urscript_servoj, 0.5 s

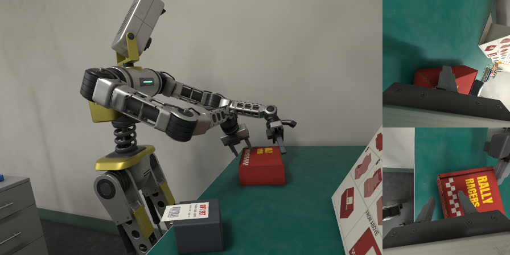R joints 59 2 -85 81 49 -61 -14, 437 156 78, 25 43 -87, 96 2 29, 56. L joints 58 28 -61 41 108 -63 -2, 601 179 63, 19 -68 -71, 1 -72 69, 0. Torso joints 450. Base. Camera 565 -888 379, -31 94 -16, 95 30 -13
servoj([1.0372, 0.0309, -1.4749, 1.4099, 0.8573, -1.0589, -0.2525]) # right
rq_move(125) # right
servoj([1.0085, 0.4905, -1.0725, 0.7171, 1.8926, -1.0999, -0.0420]) # left
rq_move(255) # left
set_torso([0.450])
set_base([0.000, 0.000, 0.0000])

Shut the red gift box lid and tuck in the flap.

servoj([1.0603, 0.0785, -1.4546, 1.5093, 0.8731, -1.1170, -0.2241]) # right
rq_move(126) # right
servoj([1.0213, 0.5397, -1.0606, 0.7600, 1.8940, -1.1326, -0.0227]) # left
